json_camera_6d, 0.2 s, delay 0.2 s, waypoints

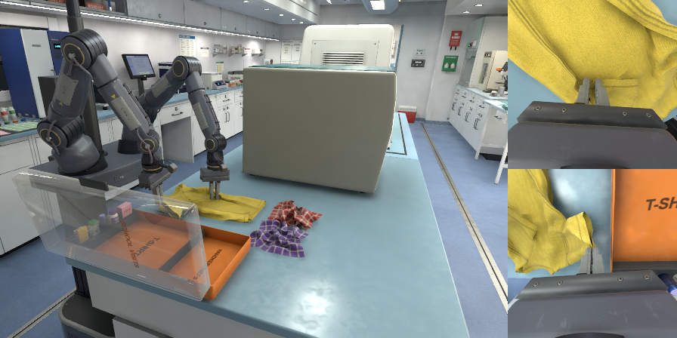R -337 111 1128, 2 90 43, -38 41 -83, 2. L -163 114 1305, -6 97 25, -92 5 -39, 10. Base. Camera 579, 2 -94 -34
{"right": {"position": [-0.337, 0.111, 1.128], "rotation": [0.926, 0.144, -0.350, -0.378, 0.410, -0.830], "gripper": 0.002}, "left": {"position": [-0.163, 0.114, 1.305], "rotation": [0.393, 0.256, -0.883, -0.918, 0.048, -0.394], "gripper": 0.010}, "base": [0.000, 0.000, 0.000]}

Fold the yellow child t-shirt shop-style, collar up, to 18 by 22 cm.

{"right": {"position": [-0.336, 0.111, 1.128], "rotation": [0.925, 0.146, -0.350, -0.379, 0.403, -0.833], "gripper": 0.002}, "left": {"position": [-0.164, 0.114, 1.304], "rotation": [0.393, 0.254, -0.884, -0.918, 0.049, -0.394], "gripper": 0.006}, "base": [0.000, 0.000, 0.000]}
